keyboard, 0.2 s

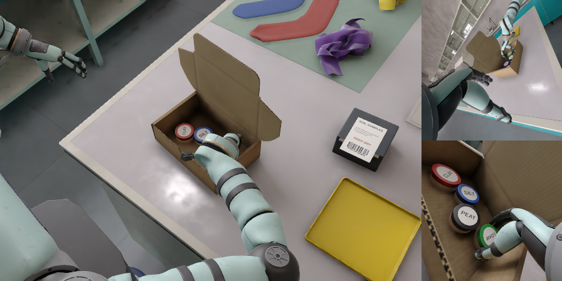R -5 902 575, 1 100 4, 38 -4 92, 64, tips 13 1 105, 18 76 105, 3 77 105. L -407 731 722, 21 98 0, -98 21 1, 78, tips 13 6 105, 17 -85 105, 4 -84 105. Base. Camera 924, -5 82 57, 100 6 0

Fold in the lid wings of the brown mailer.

R> r2 x1
